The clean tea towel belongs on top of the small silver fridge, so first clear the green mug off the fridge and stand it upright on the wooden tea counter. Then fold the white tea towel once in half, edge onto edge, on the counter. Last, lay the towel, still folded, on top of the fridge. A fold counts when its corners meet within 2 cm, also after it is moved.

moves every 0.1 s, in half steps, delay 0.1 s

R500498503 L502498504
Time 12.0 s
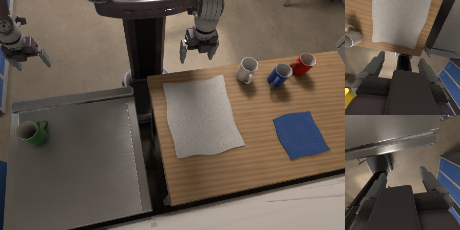C567 R379696383500600500402500482094e406580411 L532673381499600500402499481094e534565429

R502498497496502502500
R501498488493506507500
R501500478487512511500
R500502466481516513500
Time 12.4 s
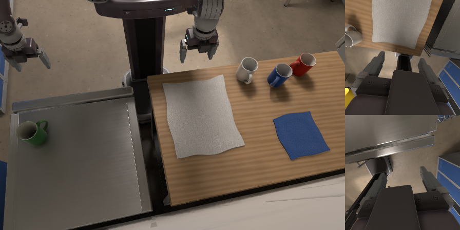C567 R379696380495600494401494487094e407580410 L532673381500600500402500481094e534565430

R500504458477518515500
R501502457474520516500
R500502456471520514500
R499502457472520512500
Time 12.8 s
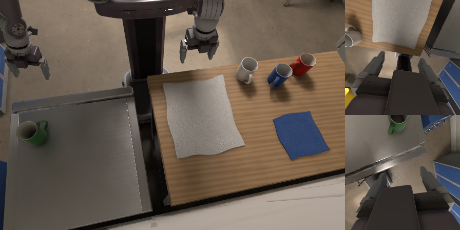C567 R379697371484597480401484501094e409581409 L532673381499600500402500481094e534565430

R499502457470520511500
R502500455469520510500
R502498455468518507500
R503498458468516504500
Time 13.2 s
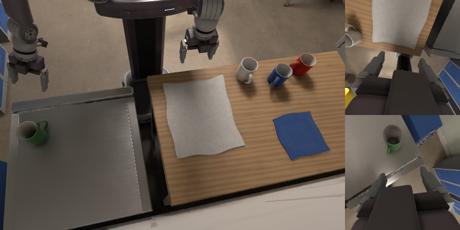C567 R378698361472589463405479521094e411584407 L532673381499600500402500481094e534565430

R503500458466516503500
R502500460466516503500
R502500460466516500500
R502498460466514500500
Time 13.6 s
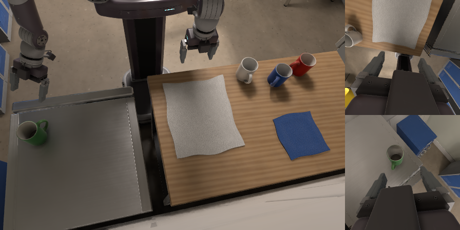C567 R378698351465577446409484537094e412588403 L532673381499600500402500481094e534565430

R501498461466512500500e495532477
R501498464467512498500e496534475
R502498470472510497500e498530479
R501498478480506498500
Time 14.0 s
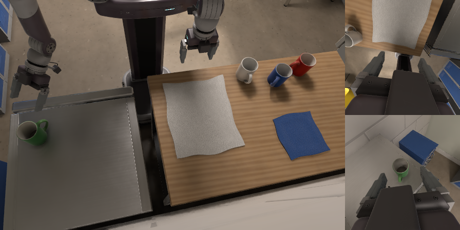C567 R378699343459562433413495549094e411595398 L532673381499600500402500481094e534565429

R503498490488504499500
R503498500
hold
hold
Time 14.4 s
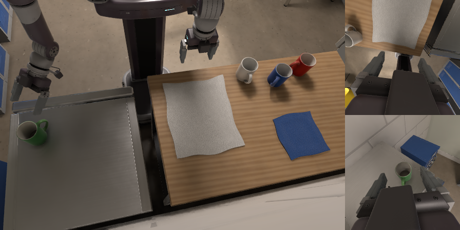C567 R378698340458557430414500551094e412599396 L532673381499600500402500481094e534565430

hold
hold
hold
R502496504
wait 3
R500502503 L502504501
R500516503e499518502 L502518501e501518498
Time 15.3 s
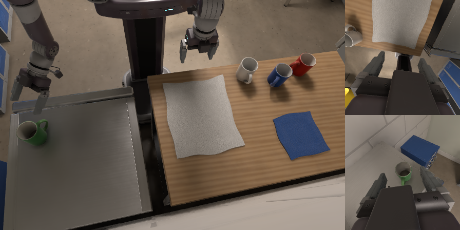C567 R378698340458557430414500551094e411599396 L532673381499600500402500481094e534565429

R502532501e499536502 L500534503e500536500
R502544501e498546499 L502546504e501546498
R502550501e496552495 L503552502e500546493
R500544503e497548498 L503546502e501544496
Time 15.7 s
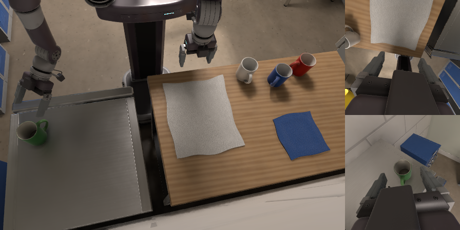C567 R378707340458558430414500551094e411609396 L532682381499600500402500481094e534575428

R502538504e499542502 L500540503e500542500
R502534504e500538503 L500534503e499540504
R502524504e503530507 L502524504e500536510
R502508501
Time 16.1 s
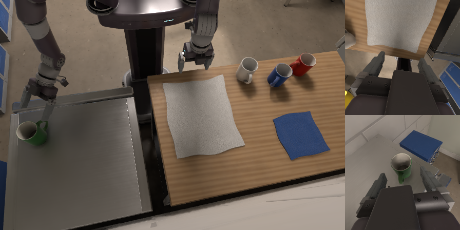C567 R378715340458557430414500551094e411615396 L532690381499600501402500481094e534581429

hold
L502500501
hold
hold
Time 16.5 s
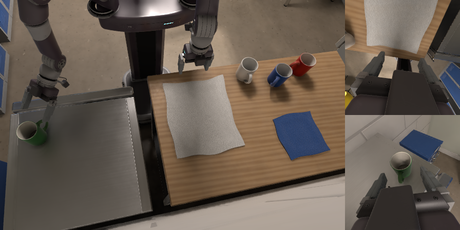C567 R378716340458557430414500551094e412617397 L532691381499600500402500481094e534584430

R495508487498500499500
R485518470
R476530454
R472538443500498500500
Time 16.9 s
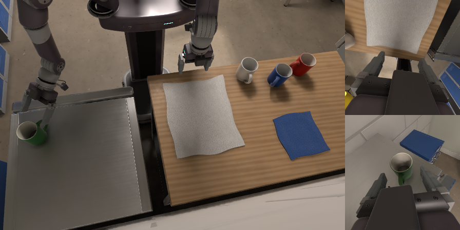C567 R376719337458557429414500551094e411620395 L532691381499600500402499481094e534584430

R471540448
R474534457
R483524468
R489514480
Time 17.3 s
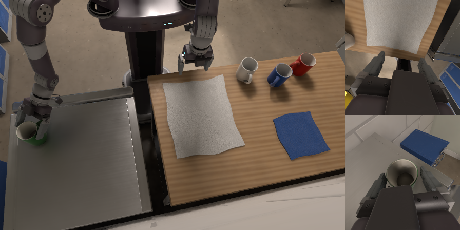C567 R369728324459557429413500550094e407632388 L532691381499600500402500481094e534584430

R494506491
hold
hold
hold
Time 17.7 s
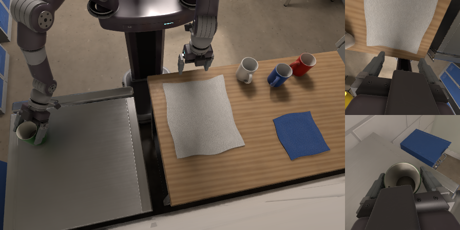C567 R368730322459557429413500550094e407634388 L532691381499600500402500481094e534584430

R502498501500500500460
R502498501500500500460
R500498503500500500460
R500496503500500500490
R504486505500500500490 L510498507500498500500
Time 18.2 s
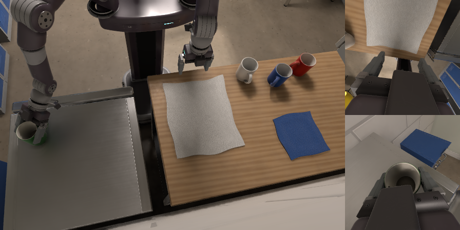C567 R368730322459557429413500550084e407634388 L532691381499600500402500481094e534584430

R507466510498500499490 L526498516500494500500
R513442516 L548498529500488500500
R521422525499500502500 L570498543500480500500
R544422529499496502500 L584500550498476499500
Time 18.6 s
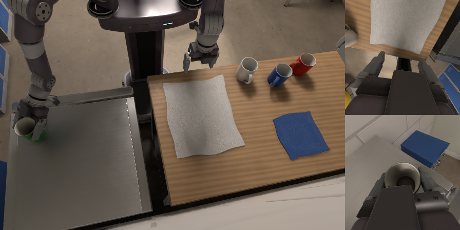C567 R371720325459557429413501550084e409623391 L541691386499600501404499472094e538582433

R570438525500490500500 L591500552498474499500
R594462520500484500500 L591500552500470500500
R606482517499480502500 L592500550501468498500
R612494516499476502500 L591500552501468498500
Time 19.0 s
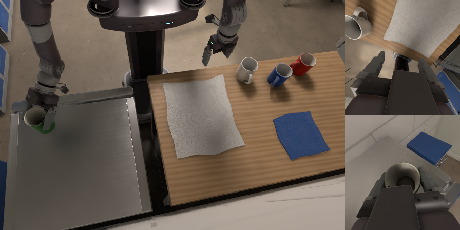C567 R389711330466557425409500541084e418613395 L561691396499600500412499452094e545581439

R616496516500476500500 L591498552501470498500
R618496517500474500500 L592498553501468498500
R618498517498472499500 L594498554500468497500
R616498516498472499500 L592498553501470496500
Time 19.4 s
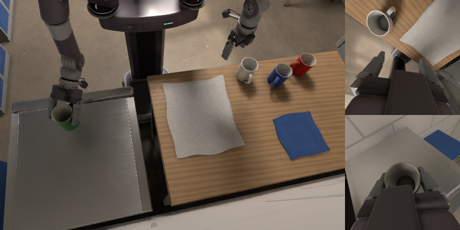C567 R411711332479557421403500526084e427611395 L578691406498600499424498435094e551581442

R615498518500472500500 L591498552502470497500
R618496517500470500500 L589500551501472498500
R619498519501468498500 L586498549501474498500
R618498517501468498500 L572498544502480497500
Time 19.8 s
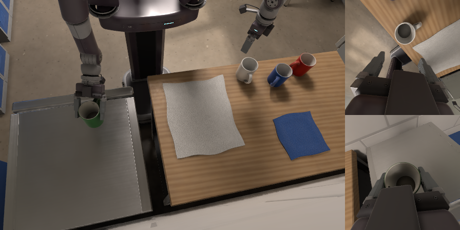C567 R437711335496557418400500505084e438610395 L598692416499600499440498420094e560582446

R617496519498468499500 L551498532502486497500
R615496521498468499500 L529498518501492498500
R615498521500468500500 L511498508
R615498521500468500500
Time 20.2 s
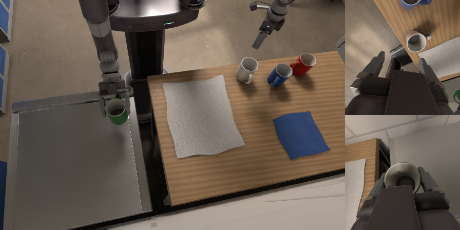C567 R462711339514557419402500483084e450610396 L608692422499600500448499415094e566584448

R615498521500468500500
R615498521501468498500
R615498521501470498500
R614496522498470499500
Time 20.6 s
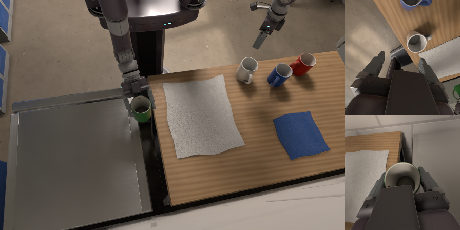C567 R488711343532558425408500461084e462611399 L608691422500600500447500415094e566584448

R614496522498470499500
R613496521500472500500
R613496521500474500500
R613496524501476498500
